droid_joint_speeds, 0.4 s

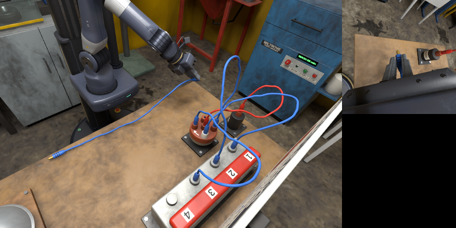R joints -25 14 105 45 27 60, 461 266 137, 43 55 -71, 79 15 59, 14. Torso joints 391. Base. Camera 886 -295 661, -47 48 -74, 66 75 7

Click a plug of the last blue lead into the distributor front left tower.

[-0.03, -0.01, -0.21, -1.24, 0.00, 0.66, 1.00, 0.000, 0.000, 0.000, 0.000]
